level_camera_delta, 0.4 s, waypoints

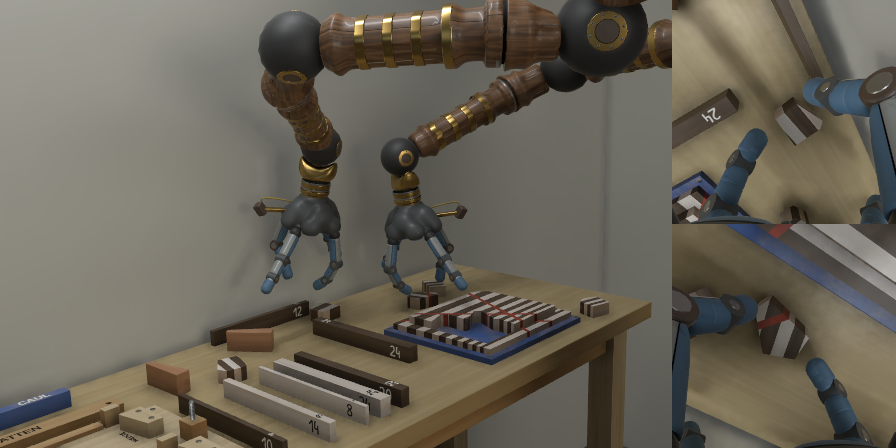R 172 529 1845, 16 99 3, -85 15 -50, 68, tips 0 -43 179, 143 0 160, 0 44 179, -146 0 158. L -87 482 1746, -18 98 10, -86 -20 47, 52, tips 0 36 179, 144 0 159, 0 -36 179, -144 0 160. Base. Camera 590, -1 21 98, 100 4 0

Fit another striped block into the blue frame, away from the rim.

R501525498500498500486t500508499i503500497m500492500r500500500 L500501500500500500499t500500500i503500498m500500500r497500497 B500500500
